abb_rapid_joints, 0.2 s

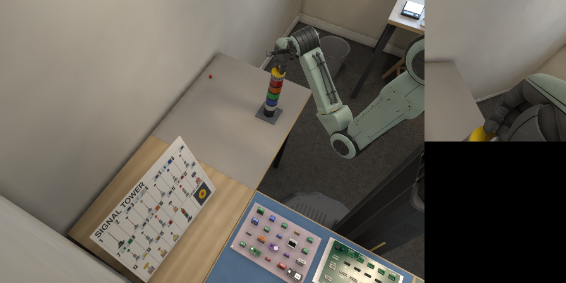R joints 25 3 131 -21 -102 26, 455 -240 296, 0 0 -100, 47 -88 0, 17, tips 14 38 148, 32 74 149, 8 75 150, -14 52 67. Torso joints 789. Base. Camera 264 647 1178, 25 -46 -85, -88 -47 -1
MoveAbsJ [25.3,2.9,130.9,-21.4,-101.9,25.9], vmax, fine, tool0;
g_MoveTo 17.4;
Set_thumb [13.8,37.9,148.1];
Set_index [31.8,73.7,149.3];
Set_middle [8.3,75.1,149.7];
Set_ring [-13.5,51.8,67.4];
Set_torso [789.1];
Set_base [0.0,0.0,0.0];

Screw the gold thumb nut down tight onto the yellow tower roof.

MoveAbsJ [25.3,4.9,132.5,-21.6,-105.2,24.3], vmax, fine, tool0;
g_MoveTo 31.0;
Set_thumb [16.9,29.4,148.0];
Set_index [30.8,83.1,149.3];
Set_middle [8.3,83.2,149.7];
Set_ring [-13.5,50.9,71.9];
